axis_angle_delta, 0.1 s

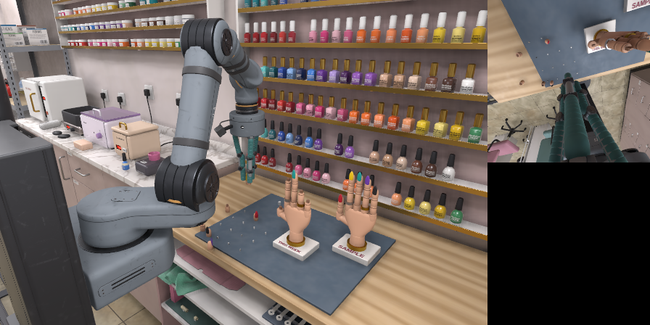R 486 20 215, 0 0 -100, 47 -88 0, 16. Base. Camera -187 -622 620, 67 65 -36, 69 -72 -2

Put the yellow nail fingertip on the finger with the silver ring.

position: 2.3 -4.1 3.5; rotation: 0.00 0.00 -1.00 14.0; gripper: 1.0
base: 0.0 0.0 0.0
